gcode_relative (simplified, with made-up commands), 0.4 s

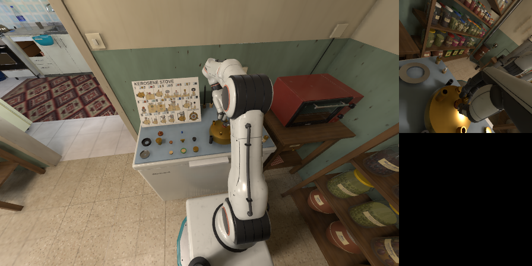R 560 -87 146, 0 0 -100, -91 -40 0, 11, tips 23 50 176, 34 84 178, 9 81 178, -14 61 79, -31 59 72. Base. Head -8 50. Camera 18 145 708, 64 -9 -77, -14 -99 0

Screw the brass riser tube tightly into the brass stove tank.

G91 G1 X0.3 Y-1.0 Z-0.4 A0.3 B-0.3 C5.8 S13.3
M100 (thumb) -2.1 -15.7 4.5
M100 (index) 1.9 10.2 3.0
M100 (middle) 0.4 6.7 2.3
